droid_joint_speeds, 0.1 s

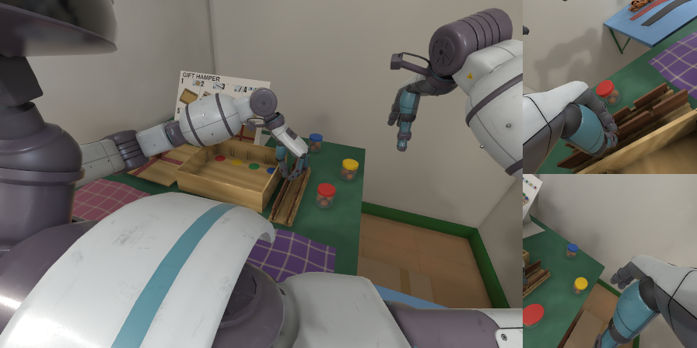R joints 101 75 -43 113 -106 85 -147, 689 -440 1081, -1 0 -100, 100 0 -1, 119, tips 21 -14 152, 30 130 154, 6 130 155. L joints 100 15 -63 90 82 -78 -27, 706 -166 868, -1 5 -100, 6 100 5, 0, tips 21 -49 153, 30 -68 154, 6 -69 154. Torso joints 338. Base. Camera 28 -269 1376, 77 23 -60, 29 -96 1

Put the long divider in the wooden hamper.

[0.00, 0.00, 0.00, 0.00, 0.00, 0.00, 0.00, 0.00, 0.000, 0.000, 0.000, 0.000, 0.000, 0.000, 0.000, 0.000, 0.000, 0.07, -0.01, 0.05, 0.01, 0.05, -0.08, 0.05, 1.00, 0.000, 0.000, 0.000, 0.000, 0.000, 0.000, 0.000, 0.000, 0.000, 0.000, 0.000, 0.000, 0.00]
